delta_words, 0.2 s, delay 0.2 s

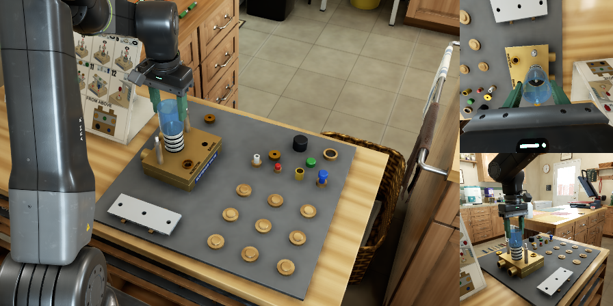R -141 679 817, 0 100 0, -90 0 44, 56. Base. Camera 1677, 0 71 71, 100 1 0

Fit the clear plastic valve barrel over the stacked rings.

R down 43 near 1 close 5
